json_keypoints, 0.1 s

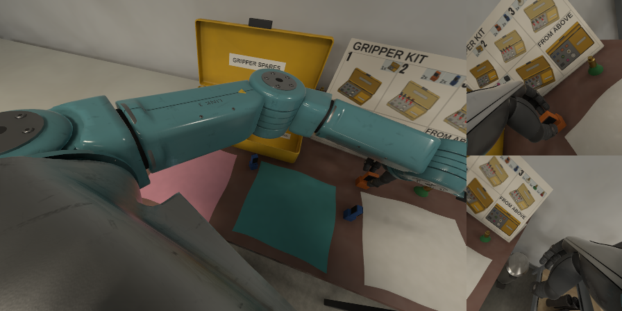R 618 -391 183, 0 0 -100, 99 13 0, 40, tips 15 19 124, 21 74 125, 4 74 125. L 577 -64 48, 0 0 -100, -94 -33 0, 32, tips 15 -23 124, 21 -71 125, 4 -70 125. Base. Head 43 54. Camera 144 50 476, 43 40 -81, 68 -73 0
{"right": {"points": [618.6, -391.2, 302.6, 588.6, -395.2, 182.6, 648.2, -387.2, 182.5], "thumb": [15.2, 19.1, 124.0], "index": [21.1, 74.0, 125.4], "middle": [4.2, 74.4, 125.1]}, "left": {"points": [576.6, -64.0, 167.7, 552.5, -72.3, 47.6, 601.8, -55.2, 47.9], "thumb": [15.2, -23.0, 124.1], "index": [21.1, -70.5, 125.4], "middle": [4.3, -70.0, 125.0]}, "base": [0.0, 0.0, 0.000], "head": [0.750, 0.949]}

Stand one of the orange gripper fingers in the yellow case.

{"right": {"points": [618.8, -391.1, 302.3, 588.6, -395.1, 182.3, 648.5, -387.1, 182.2], "thumb": [14.8, 18.9, 123.9], "index": [21.0, 74.6, 125.3], "middle": [4.2, 73.5, 125.1]}, "left": {"points": [576.6, -63.9, 167.6, 555.4, -71.3, 47.5, 598.9, -56.2, 47.8], "thumb": [15.2, -27.0, 124.1], "index": [21.1, -66.5, 125.4], "middle": [4.3, -67.0, 125.0]}}
